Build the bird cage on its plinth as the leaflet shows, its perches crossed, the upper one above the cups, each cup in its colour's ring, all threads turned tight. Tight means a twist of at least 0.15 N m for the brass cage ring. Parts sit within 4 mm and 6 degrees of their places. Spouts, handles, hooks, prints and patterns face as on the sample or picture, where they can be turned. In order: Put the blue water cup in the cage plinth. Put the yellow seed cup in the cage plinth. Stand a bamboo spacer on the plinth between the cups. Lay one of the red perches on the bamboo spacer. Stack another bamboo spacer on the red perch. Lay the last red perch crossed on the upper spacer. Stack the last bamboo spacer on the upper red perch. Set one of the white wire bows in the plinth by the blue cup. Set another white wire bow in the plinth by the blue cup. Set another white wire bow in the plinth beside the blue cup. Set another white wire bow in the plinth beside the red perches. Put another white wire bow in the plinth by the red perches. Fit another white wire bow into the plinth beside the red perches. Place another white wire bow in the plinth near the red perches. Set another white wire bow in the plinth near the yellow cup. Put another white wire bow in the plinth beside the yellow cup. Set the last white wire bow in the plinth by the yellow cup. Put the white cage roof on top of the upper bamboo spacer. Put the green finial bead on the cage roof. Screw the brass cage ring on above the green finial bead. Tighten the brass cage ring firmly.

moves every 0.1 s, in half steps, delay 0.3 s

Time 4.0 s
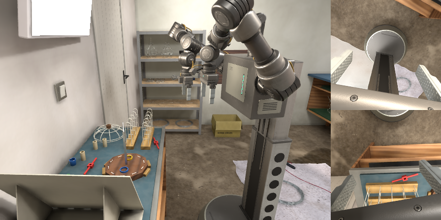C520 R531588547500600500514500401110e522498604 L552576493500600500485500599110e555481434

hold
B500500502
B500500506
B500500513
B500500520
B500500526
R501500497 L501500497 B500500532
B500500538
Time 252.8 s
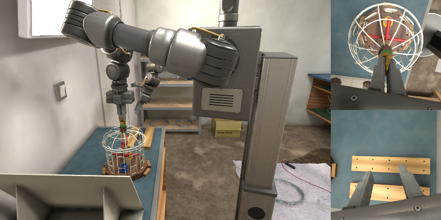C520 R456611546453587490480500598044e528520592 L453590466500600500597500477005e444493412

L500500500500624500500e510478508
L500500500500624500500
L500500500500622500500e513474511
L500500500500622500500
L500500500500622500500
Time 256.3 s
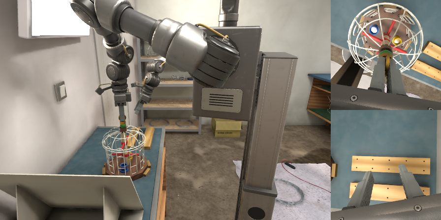C520 R456611546453587490480500598044e528520592 L453590466500600500485500599006e451480418

L500500500500508500500
hold
hold
L500500500500502500525
hold
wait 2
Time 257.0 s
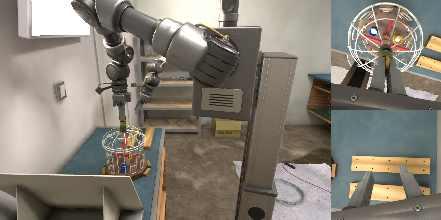C520 R456611546453587490480500598044e528520592 L453590466500600500495500600006e452479418

L500500500500502500500
hold
L501488497
L501470497e511472491
L505446490
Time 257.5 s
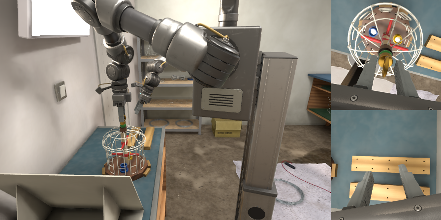C520 R456611546453587490480500598044e528520592 L453590466500600500496500600031e452479418

L512428477
L519422454
L521430429
L523446409
L520460397
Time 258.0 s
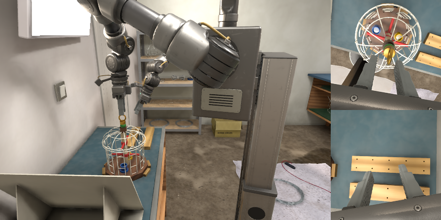C520 R456611547453587490480500598044e528520592 L455577462500600500496500600031e455468411

L518468398e511460405
L518470405e511468409
L516472425e505484420
L512478451e499498440
L506488475e497504467
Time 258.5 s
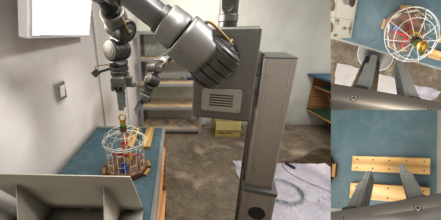C520 R456611546453587490480500598044e528520592 L460567439500600501496499600031e458458389

L502494492
hold
L500500500
hold
hold
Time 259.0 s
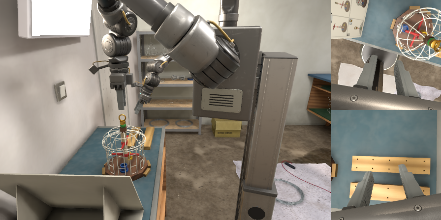C520 R456611546453587490480500598044e528520592 L462563432500600500497500600031e458457380

hold
hold
L500500500
hold
hold
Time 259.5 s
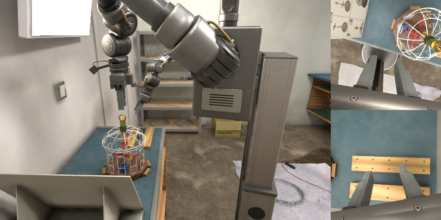C520 R456611546453587490480500598044e528520592 L462563432500600500496500600031e458458380

hold
hold
hold
hold
hold
hold
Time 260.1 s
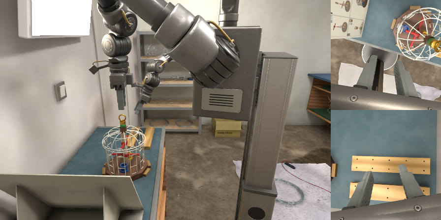C520 R456611546453587490480500598044e528520592 L462563432500600500496500600031e458458380

hold
hold
hold
hold
hold
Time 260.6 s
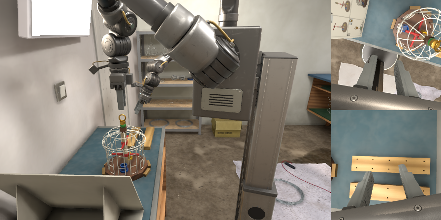C520 R456611546453587490480500598044e528520592 L462563432500600500496500600031e458458380

done
